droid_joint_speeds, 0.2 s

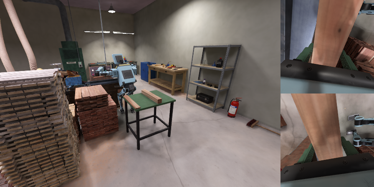R joints 138 46 -91 113 103 -95 -22, 467 -198 178, 0 -1 -100, -100 0 0, 76. L joints 123 79 -70 129 -77 105 -37, 375 358 181, 0 0 -100, -100 -1 0, 76. Torso joints 318. Base. Camera -2388 1198 786, 78 -52 -36, -56 -83 -1

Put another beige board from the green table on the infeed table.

[0.01, 0.01, 0.01, 0.03, 0.00, 0.00, 0.01, 0.40, 0.01, 0.01, 0.01, 0.02, 0.01, 0.00, 0.01, 0.40, 0.000, 0.143, 0.102, -0.21]
